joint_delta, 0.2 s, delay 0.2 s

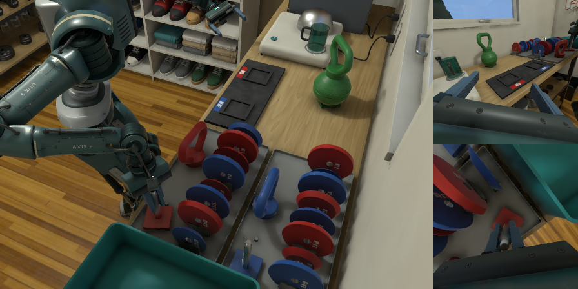R joints 97 136 -114 135 60 -74 -115, 162 -515 922, 12 -21 -97, -88 -48 0, 18. L joints 43 58 -58 70 -15 62 -127, 534 269 973, 34 -94 -9, -89 -29 -35, 110. Torso joints 438. Base. Camera 214 -1071 1712, 13 68 -72, 98 -19 0

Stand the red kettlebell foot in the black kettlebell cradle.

R494513644529611409470482 L500500500499500501500500 B500500500
